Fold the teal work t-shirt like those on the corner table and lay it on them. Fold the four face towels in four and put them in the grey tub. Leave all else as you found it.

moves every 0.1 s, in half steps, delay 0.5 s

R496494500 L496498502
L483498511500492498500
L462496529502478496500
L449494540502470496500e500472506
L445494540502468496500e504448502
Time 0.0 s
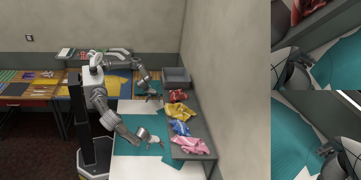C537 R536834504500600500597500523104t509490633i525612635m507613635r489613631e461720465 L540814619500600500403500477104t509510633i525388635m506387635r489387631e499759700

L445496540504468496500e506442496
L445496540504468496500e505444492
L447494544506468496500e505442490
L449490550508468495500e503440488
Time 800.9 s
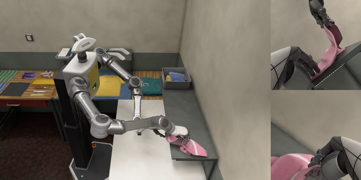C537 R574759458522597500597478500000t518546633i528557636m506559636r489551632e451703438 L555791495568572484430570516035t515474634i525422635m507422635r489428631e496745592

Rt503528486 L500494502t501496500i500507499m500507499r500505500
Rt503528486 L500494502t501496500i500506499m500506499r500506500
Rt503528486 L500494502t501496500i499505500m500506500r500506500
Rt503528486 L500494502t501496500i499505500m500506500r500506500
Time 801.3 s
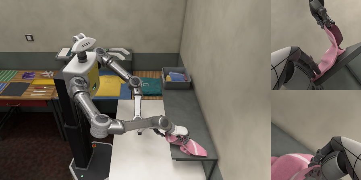C537 R574759458523597500597477500000t518546633i528557636m506559636r489551632e451703438 L556790495568572484430570516025t515469634i525428636m507427636r489434631e496744592

Rt503528486 L502494502t501496500i500505500m500506499r500507499
Rt503528486 Lt501497500i500506500m500507499r500506499
Rt503528486 L500496502t501497500i500506499m500507499
Rt503528486 L500496502t501496500i500507499m500507499
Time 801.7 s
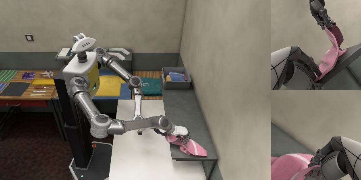C537 R574759458523597500597478500000t518546633i528557636m506559636r489551632e451703438 L556789495568571484430570516014t516464634i525434635m507433636r489440632e496744592

Rt503528486 Li500507499m499507499
Rt503528486 Lt501495500m499503499r500501500
Rt503528486 Lt501492498i498506498m499505498
Rt503528486 Lt502479492i496513495m499510495
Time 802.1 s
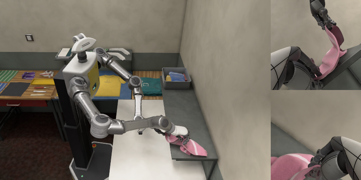C537 R574759458523597500597477500000t518546633i528557636m506559636r489551632e451703438 L557788495568571484430570516005t517460634i525439636m507438636r489447632e497743592

Rt503528486 Lt504468485i495519491m499514493
Rt503528486 L498500504t504466483i495522490m499515493
Rt503528486 Lt504467484
Rt503528486 Lt504467484
Rt503528486 Lt504468484
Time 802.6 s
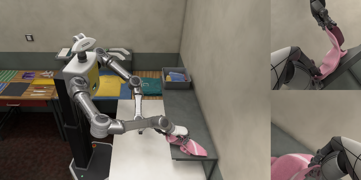C537 R574759458523597500597477500000t518546633i528557636m506559636r489551632e451703438 L557788495568571484431570516003t517459635i526441637m506440637r489449631e497743592

Rt503528486 L498498504t504469485i493520491
Rt503528486 L499492508502500504500t504469485i493520491
Rt503528486 L499486512502500506500t504469484
Rt503528486 L499480514500500506500t504469485i491518492
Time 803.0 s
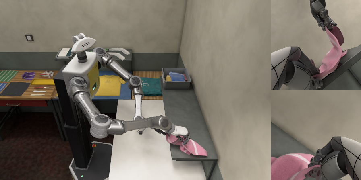C537 R574759458523597500597477500000t518546633i528557636m506559636r489551632e451703438 L557787495568571484431570516000t517456634i526442636m505441637r489449631e497743592

Rt503528486 L497478514500500506500t504470485m501511494
Rt503528486 L497478514500500506500t504470485e513482507
Rt503528486 L497478512502500506500t504470485m501511494
Rt503528486 L499474514503500508500t503470485
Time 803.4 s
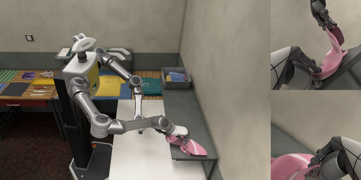C537 R574759458523597500597477500000t518546633i528557636m506559636r489551632e451703438 L557787495567572484430569517000t518455634i530444636m505442636r489449631e498743593

Rt503528486 L499474516501500510500t503470485
Rt503528486 L501474518501500510500t503470485
Rt503528486 L499474516503500508500t503470485
Rt503528486 L499474518503500508500t503470485
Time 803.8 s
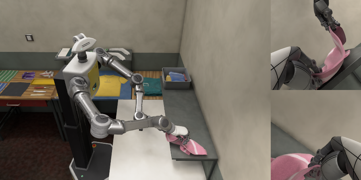C537 R574759458522597500597478500000t518546633i528557636m506559636r489551632e451703438 L557783497564575485427566518000t518454634i531444636m506444636r489449631e501740596

Rt503528486 L499472516503500508500t503470485
Rt503528486 L499472516503500510500t503471485
Rt503528486 L499478514503500508500t503471485e511480507
Rt503528486 L499488510500500504500t503471485
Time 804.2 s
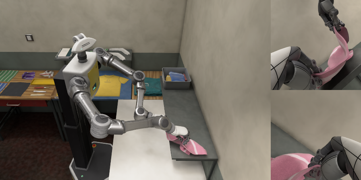C537 R574759458522597500597478500000t518546633i528557636m506559636r489551632e451703438 L557778500559580486423561519000t518453634i531444636m507444636r489449631e504736600

Rt503528486 L498494506t503471485
Rt503528486 Lt503471485
Rt503528486 Lt503471485
Rt503528486 Lt503471485
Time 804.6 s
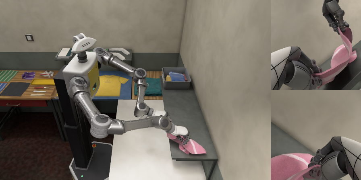C537 R574759458522597500597478500000t518546633i528557636m506559636r489551632e451703438 L557773503554583487419555520000t518453634i531444636m507444636r489449631e507733604

R496496504t503528486 L496496504t503471485
R489492515t503528486 L495486518500500502500t503471485
R482486527500500498500t503528486 L494474534500500504500t503471485
R476482534500502496500t503528486 L491468545500500506500t503471485
R474482534t503528486 L491466547500498506500t503471485
